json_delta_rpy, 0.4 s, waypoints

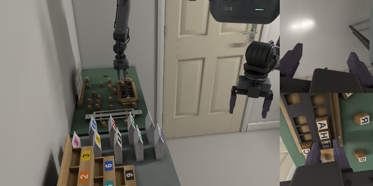R -17 -671 64, 0 0 -100, 42 -91 0, 28. L 565 30 291, 0 0 -100, 0 -100 0, 94. Base. Camera 1365 -96 773, -83 -27 -48, -30 95 -2

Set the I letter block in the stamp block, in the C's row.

{"right": {"position": {"x": 33.8, "y": -14.7, "z": 19.2}, "rotation": {"roll": -0.1, "pitch": 0.0, "yaw": -1.0}}, "left": {"position": {"x": 0.1, "y": -0.3, "z": 0.1}}}
